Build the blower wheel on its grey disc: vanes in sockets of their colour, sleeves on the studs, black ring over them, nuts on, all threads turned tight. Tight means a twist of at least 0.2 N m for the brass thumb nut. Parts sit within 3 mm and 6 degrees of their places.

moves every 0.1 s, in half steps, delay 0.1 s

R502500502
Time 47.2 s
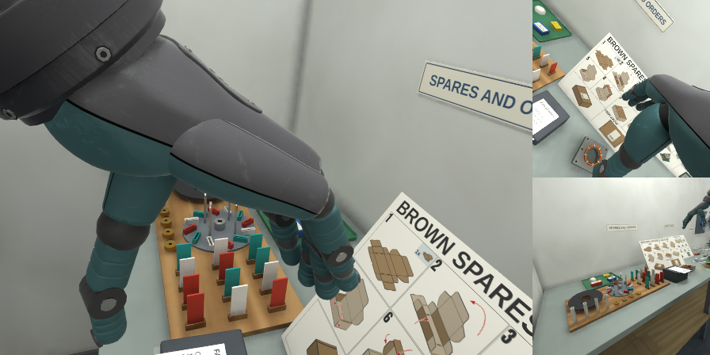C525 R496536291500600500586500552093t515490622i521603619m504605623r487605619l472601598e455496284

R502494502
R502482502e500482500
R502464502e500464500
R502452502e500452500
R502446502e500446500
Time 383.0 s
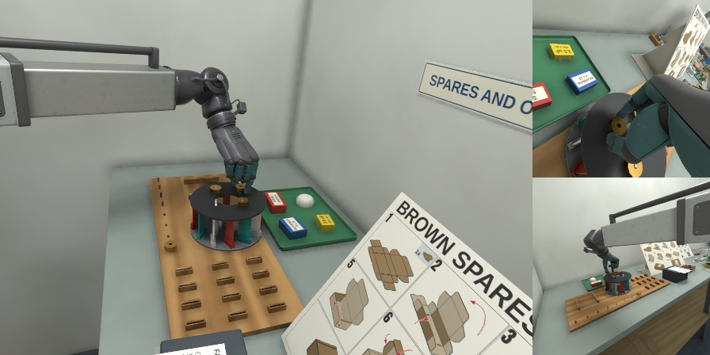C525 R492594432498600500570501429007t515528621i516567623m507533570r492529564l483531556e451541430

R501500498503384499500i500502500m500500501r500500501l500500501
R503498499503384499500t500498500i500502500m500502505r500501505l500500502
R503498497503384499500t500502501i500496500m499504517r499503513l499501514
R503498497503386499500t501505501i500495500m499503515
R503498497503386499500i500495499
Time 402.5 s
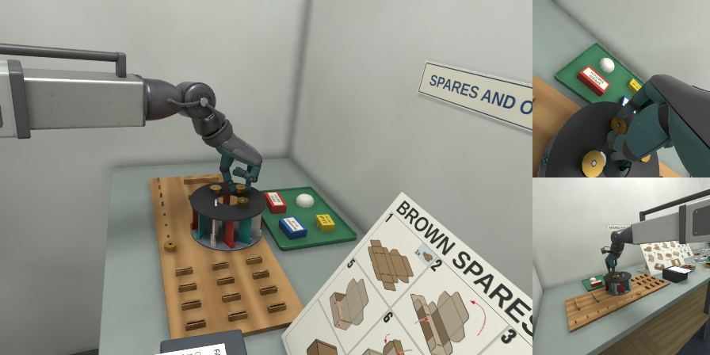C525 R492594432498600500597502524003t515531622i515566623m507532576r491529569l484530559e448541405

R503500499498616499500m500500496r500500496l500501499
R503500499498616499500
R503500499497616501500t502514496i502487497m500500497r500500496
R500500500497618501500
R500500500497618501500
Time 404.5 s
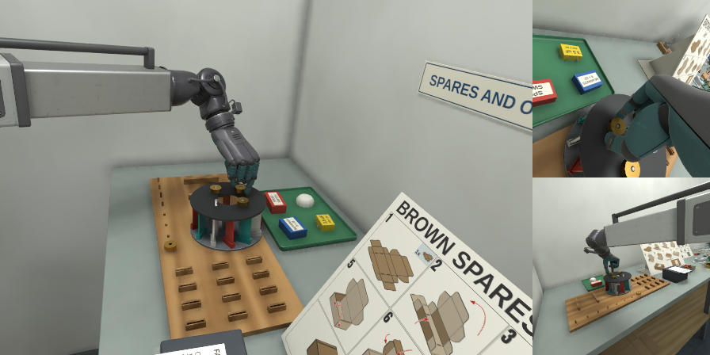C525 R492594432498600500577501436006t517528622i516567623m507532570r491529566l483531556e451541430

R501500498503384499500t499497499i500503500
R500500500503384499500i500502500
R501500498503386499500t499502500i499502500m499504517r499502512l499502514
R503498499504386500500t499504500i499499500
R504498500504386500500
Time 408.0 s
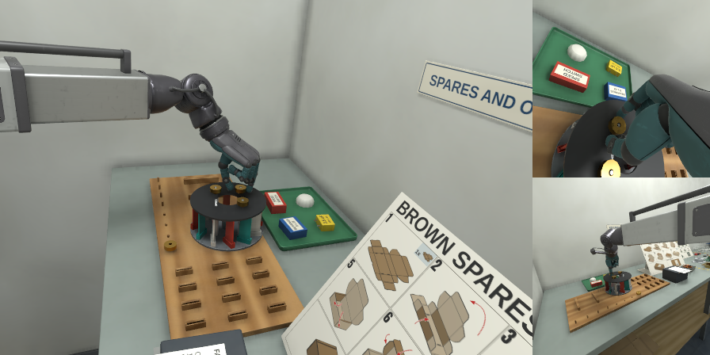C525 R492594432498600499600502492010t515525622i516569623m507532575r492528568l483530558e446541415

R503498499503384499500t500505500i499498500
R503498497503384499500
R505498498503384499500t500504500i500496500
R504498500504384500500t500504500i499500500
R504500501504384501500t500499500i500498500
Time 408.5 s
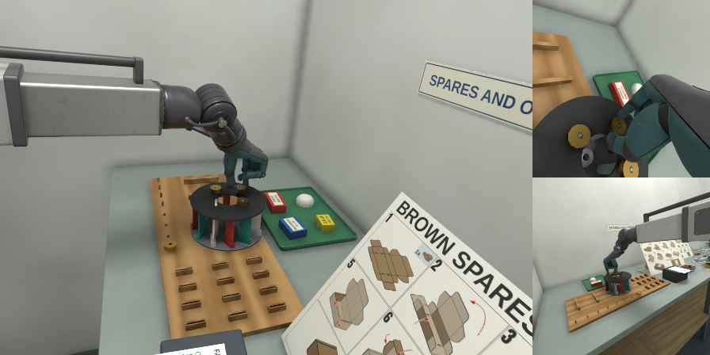C525 R492594432499600498549502587008t515529622i515568623m506536586r492531579l482532570e458541396

R504500500504398501500t500505498i501494499m500500499r500500498l500500499
R504500500502476501500t501510497i502488498m501498496r500499496l501499497
R503500499502560501500t500514495i502486497l502499496
R501500498502604501500m500498496r500499496l502499496
R503500499500614500500t501513496m500498496r500499496l502500496
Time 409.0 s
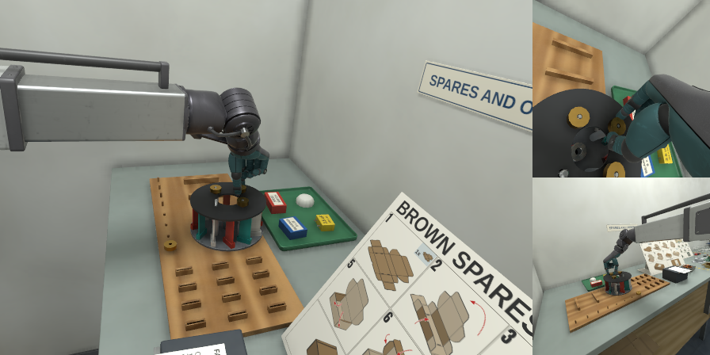C525 R492594432499600500530501595005t515530621i516565623m507534583r492531576l483531567e468542393

R503498499500614500500t503512496m500498496r500499496l501499496
R503498499499614497500m500499496r500499496l501499496
R503500499499614497500m500499496r500499496l501499496
R503498499499616497500m500499496r500499496
R503498499498616499500m500499496r500499496l500500498
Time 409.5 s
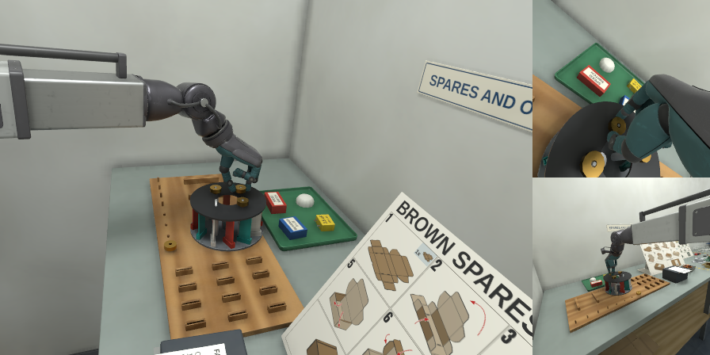C525 R492595432498600500594502534004t515530621i515566623m507533578r492529571l484530561e448542405

R503498499498616499500m500499496r500499496
R503498499496616499500
R501498498496616500500m500500497r500500496l500501499
R501498498497616501500
R501498498497616501500
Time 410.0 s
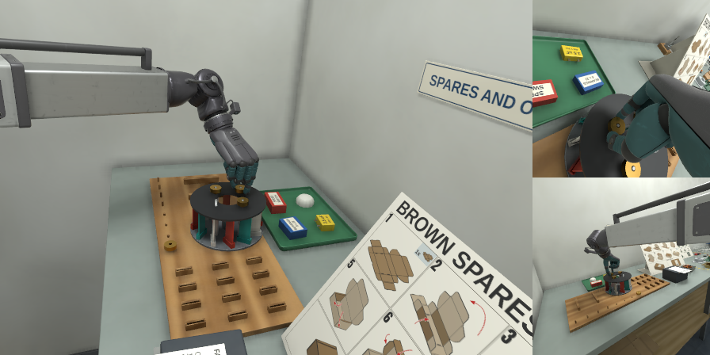C525 R492594432499600501571501429003t516530621i516565623m507532572r492528566l483530558e450542429

R502498501499616504500m500501498r500501498l500501500
R502498501499608504500
R501498498497568501500
R501498498499526502500
Rt502510497i501490498r499500498l501500500
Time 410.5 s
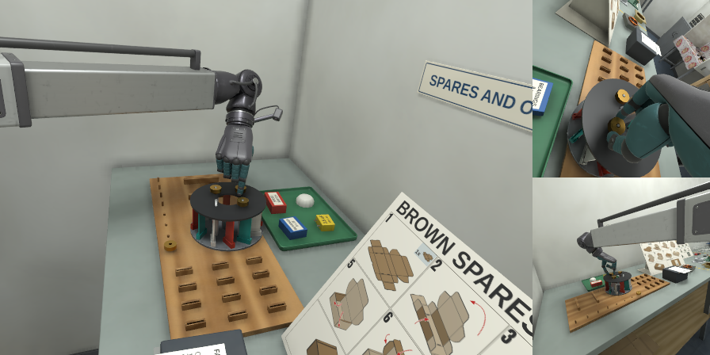C525 R492594432500600500496500400004t515530621i516565623m507533570r492529564l483531557e470542443

Rt501506499i500494499
R501498498500492500500t501503499i500497499m500500501r500500499l501500501
R501498498500454500500t500501500i500499500r501500500l500500501
R501500498500414500500t500500499i501500500m500500499
R501498498500390500500t499500500m500500499
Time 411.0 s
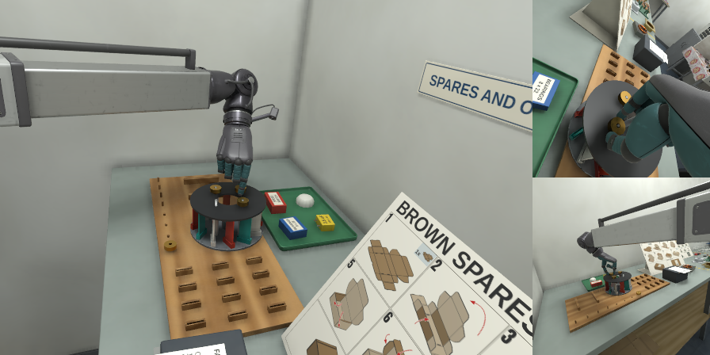C525 R492594432499600500517500401006t517529622i515567623m507533571r493529564l483531557e468542443

R500498500500384500500t499500500i501500500
R500500500501384498500t499499500i499501500r499500500
R501500498501384498500t499498500i499502500
R501500498503384499500
R501500498503384499500m500500501r500500501
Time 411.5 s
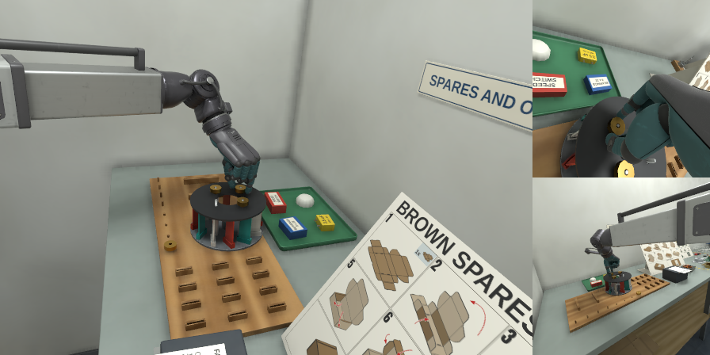C525 R492594432498600499588501453008t516527622i515568623m507533570r492529564l483531557e448541425

R501500498503384499500t500498500i500501500m500500504r500500503l500500504
R503500499503386499500t500502500i500497499m499504517r499502513l500501514
R503498499503386499500t500505500i501493499
R503498499504386500500i501495499r499502508
R503498499504384500500t500504500i500503500l500501503
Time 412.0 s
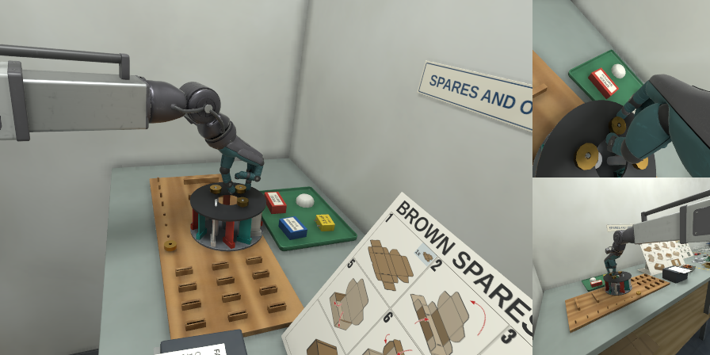C525 R492594432499600498580502560008t515529622i515567623m506536585r492531577l482532569e450541402

R504498500504384500500t500501499i499500500
R504498501504384501500t500506498i500494499m500499498r500499497l500500499
R504498501504398501500t500512496i501488498m501498496r500499496l501499496
R504500500502474501500t500513496i502489498m501498496r500499496l502499496
R503500499502560501500m500498496r500499496l502500496
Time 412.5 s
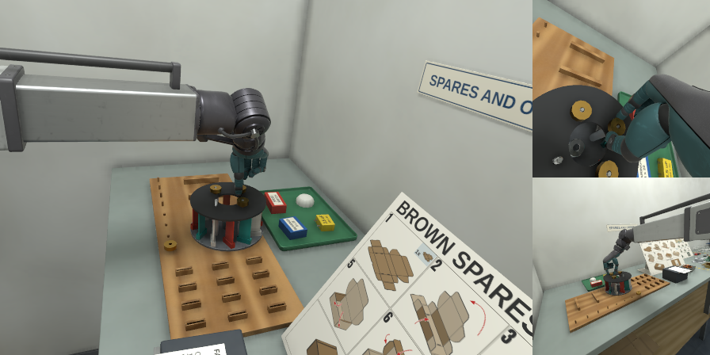C525 R492594432500600500499500600006t517529622i515565622m506535584r491530576l482531567e473542394

R500500500502606501500t499513496m500498496r500499496l502500496
R502500501500614500500t500511496i501492498m500498496r500499496l501499496
R503500499500614500500t501512496i501490498m500499496r500499496l501499496
R503500499501614498500m500499496r500499496l500499496
R503500499499614497500m500499496r500499496
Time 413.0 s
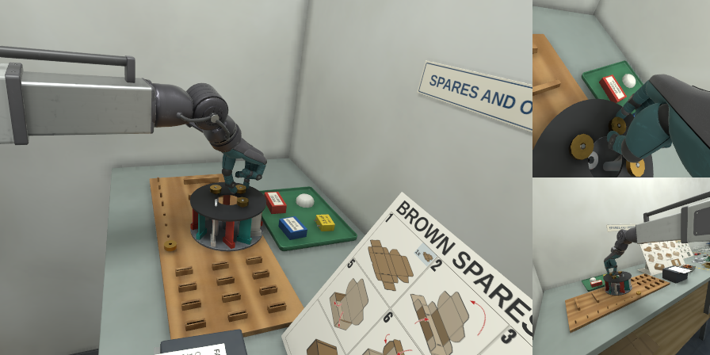C525 R492594432498600500579502561004t516531621i516566623m507533578r492529571l484530561e454541398

R504500500498614499500t502511497m500499496r500499496l500500498
R504500500498616499500m500499496r500500496l500501499
R503500499498616499500
R503500499498616499500t501512496m500500497r500500497l500501499
R503500497497616501500
